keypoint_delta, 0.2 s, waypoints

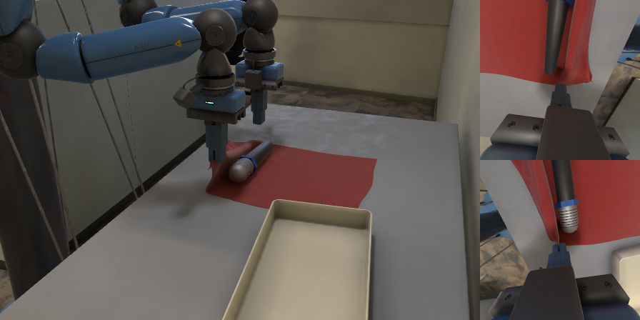R -45 357 820, -1 100 0, 92 1 -38, 2. L 40 356 1023, 0 100 0, -92 0 39, 0. Base. Camera 428, 0 41 91, 100 1 0

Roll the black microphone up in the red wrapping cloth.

R498500501496499501504499498 L498500500497500502505500499 B500500500
